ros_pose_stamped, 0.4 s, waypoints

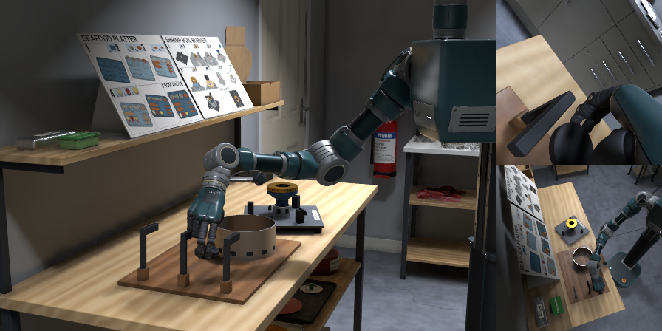R 602 -2 927, 17 0 -99, 17 98 3, 51, tips 15 12 124, 25 78 125, 6 78 125, -10 41 57, -22 41 51. Base. Camera 590 1384 1390, -6 -98 -19, -100 6 0
pose: {position: {x: 0.6015, y: -0.0016, z: 0.9268}, orientation: {x: 0.089, y: 0.993, z: 0.009, w: 0.084}}
gripper: {position: 0.0512}
thumb: {thumb_x: 0.0147, thumb_y: 0.0121, thumb_z: 0.1244}
index: {index_x: 0.0246, index_y: 0.0782, index_z: 0.1254}
middle: {middle_x: 0.0063, middle_y: 0.0784, middle_z: 0.1250}
ring: {ring_x: -0.0097, ring_y: 0.0414, ring_z: 0.0567}
little: {little_x: -0.0215, little_y: 0.0409, little_z: 0.0513}
base: {forward: 0.0000, left: 0.0000, turn_left: 0.000}

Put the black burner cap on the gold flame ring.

pose: {position: {x: 0.5980, y: -0.0071, z: 0.9294}, orientation: {x: 0.097, y: 0.992, z: 0.008, w: 0.082}}
gripper: {position: 0.0367}
thumb: {thumb_x: 0.0160, thumb_y: 0.0290, thumb_z: 0.1224}
index: {index_x: 0.0236, index_y: 0.0694, index_z: 0.1244}
middle: {middle_x: 0.0061, middle_y: 0.0703, middle_z: 0.1232}
ring: {ring_x: -0.0106, ring_y: 0.0422, ring_z: 0.0561}
little: {little_x: -0.0211, little_y: 0.0407, little_z: 0.0512}
